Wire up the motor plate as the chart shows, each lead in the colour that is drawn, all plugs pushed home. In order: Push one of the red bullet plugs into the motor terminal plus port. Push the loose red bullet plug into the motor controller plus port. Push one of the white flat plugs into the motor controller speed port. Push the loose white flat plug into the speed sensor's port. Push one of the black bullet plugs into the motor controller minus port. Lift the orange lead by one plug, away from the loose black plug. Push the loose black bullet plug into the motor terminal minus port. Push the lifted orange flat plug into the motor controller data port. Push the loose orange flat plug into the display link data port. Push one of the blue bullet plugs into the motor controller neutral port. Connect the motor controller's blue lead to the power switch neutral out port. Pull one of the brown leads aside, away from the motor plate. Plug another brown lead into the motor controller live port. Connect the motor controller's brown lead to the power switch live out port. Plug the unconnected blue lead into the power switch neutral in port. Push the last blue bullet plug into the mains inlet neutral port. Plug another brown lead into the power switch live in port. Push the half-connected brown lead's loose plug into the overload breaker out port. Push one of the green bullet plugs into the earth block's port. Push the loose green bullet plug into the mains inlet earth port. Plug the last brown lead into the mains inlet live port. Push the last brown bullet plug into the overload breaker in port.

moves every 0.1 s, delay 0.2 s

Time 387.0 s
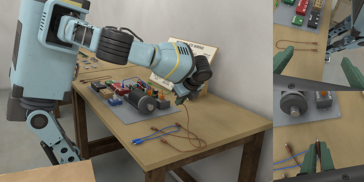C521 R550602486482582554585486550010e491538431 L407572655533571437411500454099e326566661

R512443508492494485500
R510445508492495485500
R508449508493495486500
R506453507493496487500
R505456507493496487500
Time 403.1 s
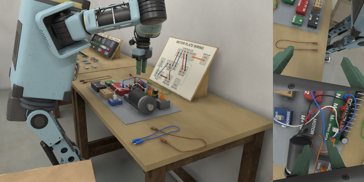C521 R511595559494600503560501580033e520515481 L407572655532571437411499454099e326566661

R492502560505514505500e500508547
R492501560508513506500e498510541
R491503561511513507500
R491505560512514508500
R492504560514513508500
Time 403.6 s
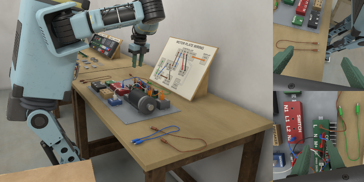C521 R506595592488598514579501562033e521516509 L407572655532571437411499454099e326566661

R492506560517513509500
R492508561519512509500
R493509560519512508500e492525524
R493512559519512507500
R493515559520511506500
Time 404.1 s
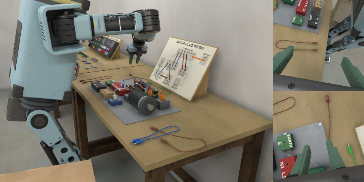C521 R500599625479587545591501541033e519530525 L408572655532571437411499454099e326566661

R492521557520510505500
R493525554519510504500
R495534544516508503500
R497542532514507502500
R499542521509505500500
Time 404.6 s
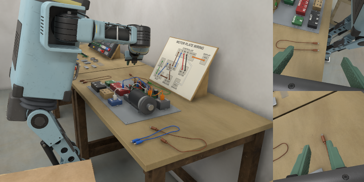C521 R496609656482564575597501523033e510548540 L408572655532571437411499454099e326566661

R500535512504502499500
R501522506
R501511501
hold
hold
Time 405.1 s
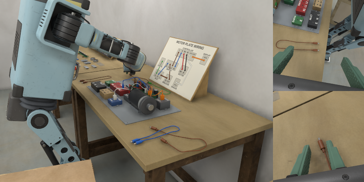C521 R495626664485555582598500518033e496569547 L407572655533571437411500454099e326566661

hold
hold
R501500501500501500500
R501501503500504500500
R500502505499506500500
R500503505499506500500
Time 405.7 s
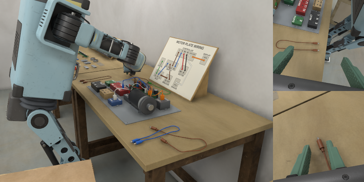C521 R495626664486556582599500516033e496569547 L408572655533571437411499454099e326566661

R502503505499506500493
R502503505499506500500
R501502505499506500500
R499503505499506500500
R500504504500506500500
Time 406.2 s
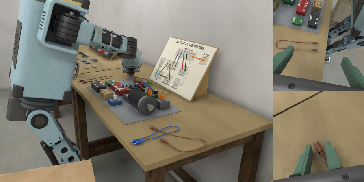C521 R495628667496557582600500506026e495563552 L408572655533571437411499454099e326566661

R501504503500504500500
R501505501
R500505500
R500506500
R500500500
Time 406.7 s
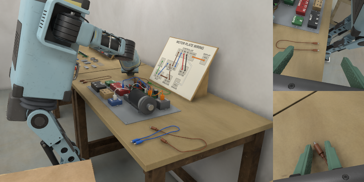C521 R495630669501557582600500499026e492566554 L407572655533571437411499454099e326566661

hold
hold
hold
hold
hold
R500500500500500500474
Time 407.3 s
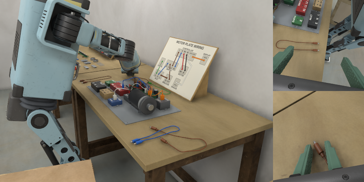C521 R495630669501557582600500499026e492566554 L407572655533571437411499454099e326566661

hold
hold
hold
hold
hold
R500483499497501501500
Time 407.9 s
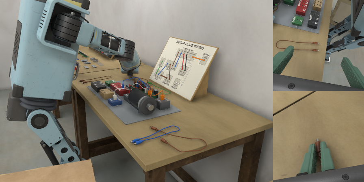C521 R495630669501557582600500499010e492566553 L407572655533571437411500454099e326566661

R500465497494502501500
R499451489488504500500
R497447480482506501500e523451496
R496449468477508502500e519444497
R494456458474509503500e514448496
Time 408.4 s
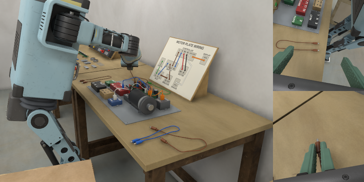C521 R495617666503565576600500495010e498558551 L408572655533571437411499454099e326566661

R493464449472509505500e510456494
R491471444471509506500
R491478441470510507500
R490485439470510508500
R491491438470510510500
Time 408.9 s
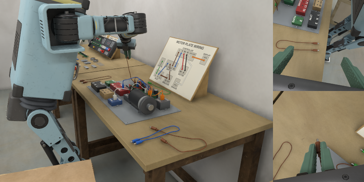C521 R492594643508592538598500479010e506532548 L407572655533571437411500454099e326566661

R491496437471510511500
R490503437472510511500
R490509437473510512500
R491518440475509512500
R492526444478508512500
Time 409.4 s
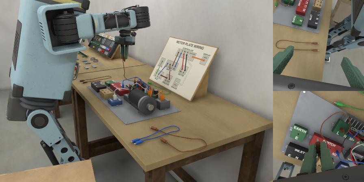C521 R487590609493599486592500460010e510527543 L407572655533571437411499454099e326566661

R493537457481507511500
R495545471485506509500
R496543486492503505500
R498534496
R500518500500500500500
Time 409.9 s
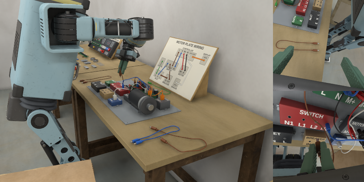C521 R483607584470583453585501447010e513541536 L408572655533571437411499454099e326566661

R500506500
hold
hold
R501503502
R502506504
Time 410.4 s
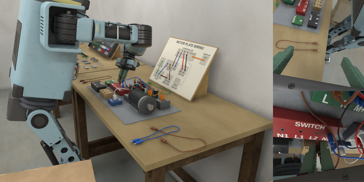C521 R483616583469582452585501447010e512547537 L407572655533571437411500454099e326566661

R502506503
R501504501
R500503500
R500503500
R500503501
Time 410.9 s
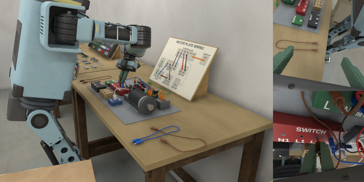C521 R484618584469582452585501447010e511548538 L407572655533571437411499454099e326566661

R500503500
R500503500
R500502500
hold
hold
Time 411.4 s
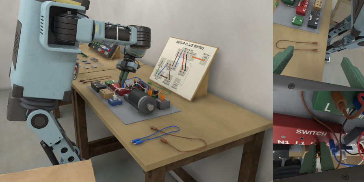C521 R484619584469582451585501447010e511549538 L407572655533571437411500454099e326566661

R500503500
R500505500
R500507500
R500508500
R500510500
R500511500
R500510500
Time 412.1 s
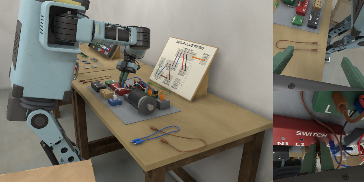C521 R484620584469581451585501447010e510549539 L407572655533571437411500454099e326566661

R500512500
R500514500
R500500500501500499500
hold
hold
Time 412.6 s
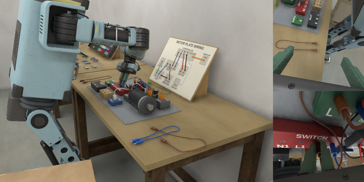C521 R484622584468581450585501447011e509551540 L407572655533571437411500454099e326566661

hold
hold
hold
R500500500500500500500
hold
hold
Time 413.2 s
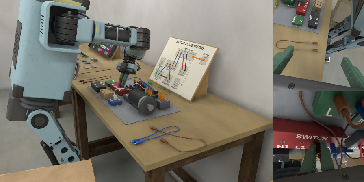C521 R484622584469582451585500447010e510550539 L408572655533571437411500454099e326566661

hold
R500500500500500500511
hold
hold
hold
R501495501
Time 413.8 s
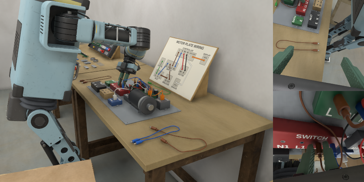C521 R484622584469582451585500447021e510550539 L408572655533571437411500454099e326566661

R503479504
R505462507500500500494
R508451509501499501500
R510451501504495503500
R513463476511487508500
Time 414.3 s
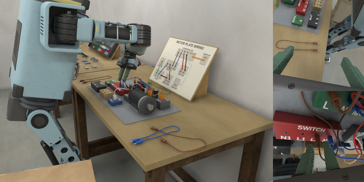C521 R485613586469582452585500447015e511545539 L408572655533571437411500454099e326566661

R516478454516480513500
R515488445518477516500
R513493445517476518500
R512496447516475520500
R512498447514475521500
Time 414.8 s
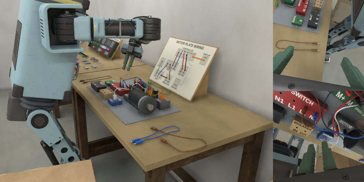C521 R492595571467586462593524474015e521537516 L408572655533571437411500454099e326566661

R512499444511474521500
R512499443509474520500e496496453
R512500442508473518500e495484458
R512501441509472515500e492481460
R512502441510472512500e489483458
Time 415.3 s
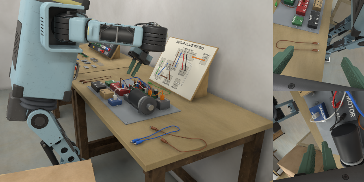C521 R499594541453580463577558527015e522540484 L408572655533571437411500454099e326566661

R513503441512472509500e484490453
R512505441515472507500e477498447
R512505441518472507500e469500443
R511507443519473508500e463501444
R510508446520474510500
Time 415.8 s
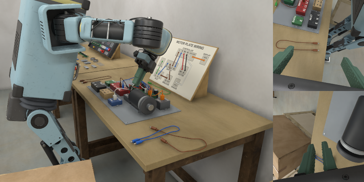C521 R506595509458580457538558572015e514533459 L408572655533571437411499454099e326566661

R510510447521475512500
R510513448521475514500
R510517448519476515500
R508523451517477516500
R504532461513480515500
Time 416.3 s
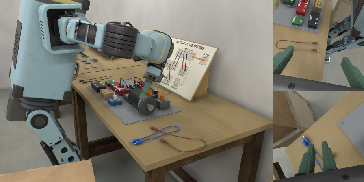C521 R511600479459586470487527595015e492534432 L407572655533571437411500454099e326566661

R501538474509485511500
R498536487504491505500
R497527495501497501500
R497514499
R499504500
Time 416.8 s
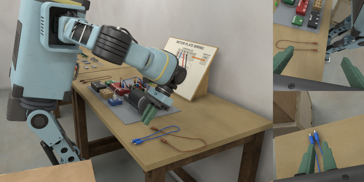C521 R513617460449582474455500589015e489537430 L408572655533571437411499454099e326566661

hold
hold
R500508501
R500515502
R500518501
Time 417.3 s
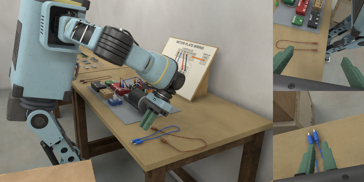C521 R513621460449582474454500589015e490538430 L407572655533571437411500454099e326566661

R500517501
R500513500
R500508500
R500505500
R501504500
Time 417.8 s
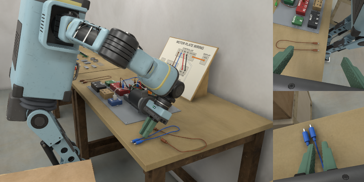C521 R513630460449582474454500589015e493540433 L408572655533571437411499454099e326566661

hold
hold
R499500500500500500485
hold
R500500500
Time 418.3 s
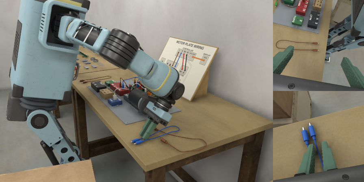C521 R513631460449582474454500589015e494540434 L408572655533571437411499454099e326566661

hold
hold
hold
R500499500
R500497500
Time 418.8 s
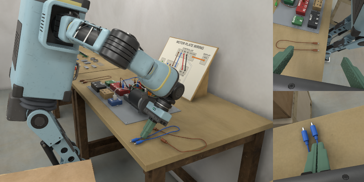C521 R513631460449582474454500589000e494540434 L407572655533571437411499454099e326566661

R500494500
R500492500
R500492500
R500495500
hold
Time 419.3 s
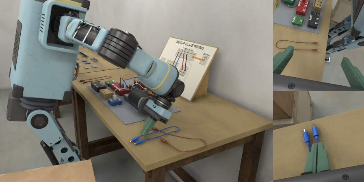C521 R513628460449582474454500589000e493540433 L407572655533571437411499454099e326566661

hold
R499496502500502500500
R497492505500505500500
R496493508500508500500
R496496511500511500500
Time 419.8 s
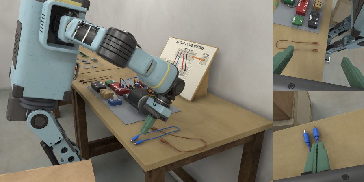C521 R512626461448582475456500590000e492539432 L408572655533571437411499454099e326566661

R497501511500512500500
R497505510500511500500
R498508508500509501500
R499510506500507500500
R499510504500505500500
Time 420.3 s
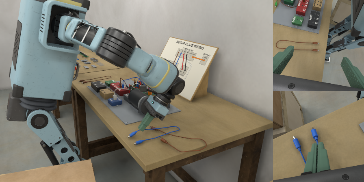C521 R510626466444582485475500597000e492539432 L407572655533571437411499454099e326566661

R499508502500503500500
R500505501
R500503500500501500518
R500502500
hold
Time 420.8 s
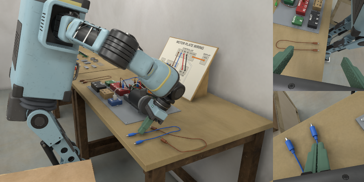C521 R510630468443582489481500598000e493541433 L407572655533571437411499454099e326566661

hold
hold
hold
R500499500500500500506
R499495500
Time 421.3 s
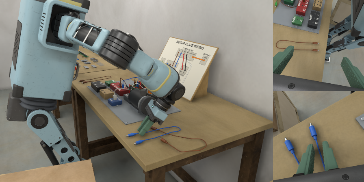C521 R510631468443582489482500598018e493541433 L407572655533571437411499454099e326566661

R499491500500500500509
R498487500
R496484499
R497489500
hold
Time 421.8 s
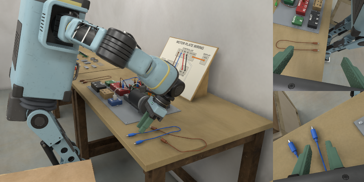C521 R509626468443582489482500598030e492540432 L408572655533571437411499454099e326566661

hold
hold
hold
hold
hold
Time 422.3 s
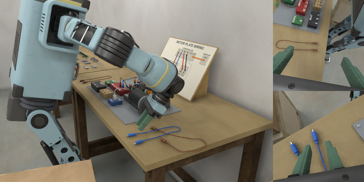C521 R509624468443582489482500598030e490539431 L408572655533571437411499454099e326566661

hold
R495500497499497505503
R490501494498494511500
R488502494497492515500e516504514
R488502494496492516500
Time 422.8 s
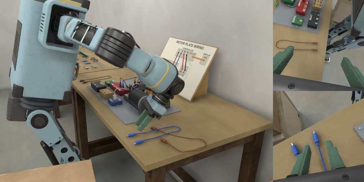C521 R507624467439578487479500598033e491539431 L407572655533571437411500454099e326566661

R490501494496493513500
R490502495496495511500
R495501497498497506500
R498501499
hold
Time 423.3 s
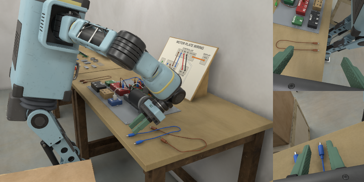C521 R502625464425560474467500594033e498542438 L407572655533571437411499454099e326566661

hold
hold
R500502501499501501500
R499504501499502502500
R499505501499502502487
R499505500
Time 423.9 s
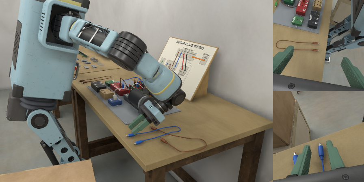C521 R501626464424559474468500595033e499543439 L407572655533571437411500454099e326566661

R500506500
R500506500500501500500
R499506500
R500506500
R500505500
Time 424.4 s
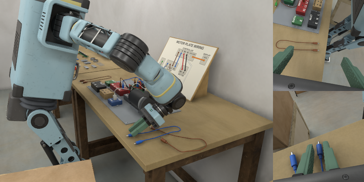C521 R501629464422558475470500595020e501545441 L407572655533571437411499454099e326566661

R500505500
R500500500
hold
hold
hold
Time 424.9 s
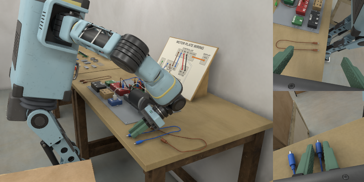C521 R501631464422558475470500595020e501546442 L407572655533571437411499454099e326566661

hold
hold
R500500500500500500480
hold
hold
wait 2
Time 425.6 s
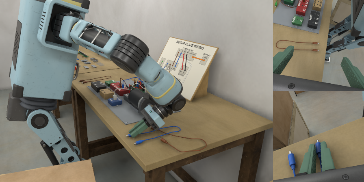C521 R501631464422558475470500595011e501546442 L407572655533571437411499454099e326566661

hold
R500491500499501499500
R500482500499502497500
R501475501499504495500
R503472501498505494500
R508472503499506493500
R513472505499507491500
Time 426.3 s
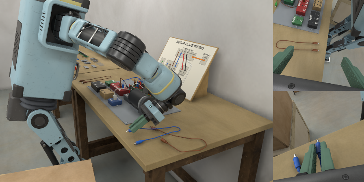C521 R501624465424561477473503596010e497542437 L408572655533571437411500454099e326566661

R514465506499508489500
R512456506500510487500
R508448506500512484500
R506444506499513482500
R506443508499513481500
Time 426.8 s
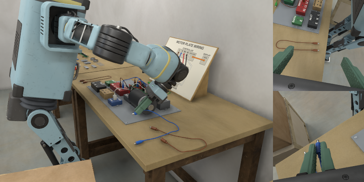C521 R507605467435575486488508599010e487536429 L408572655533571437411499454099e326566661

R508444510500514480500
R510447511501514480500e485502492
R510451511501513481500
R507454510501512482500
R504456509502511482500
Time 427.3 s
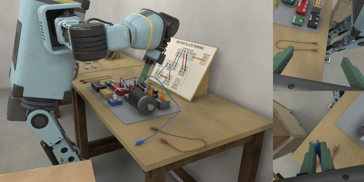C521 R511574471465594499517507598010e473533421 L407572655533571437411499454099e326566661

R503456509502511482500
R503455510502511483500
R506458512503510484500
R510461514504509484500
R515465517505509484500
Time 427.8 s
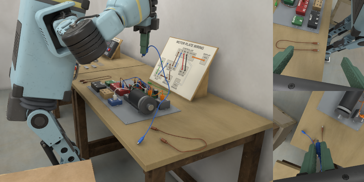C521 R514549476500600506539494592010e472532420 L407572655533571437411500454099e326566661

R519469519506508485500
R523473520507507486500
R525476521509507486500
R526478521510507486500
R526479521510507486500
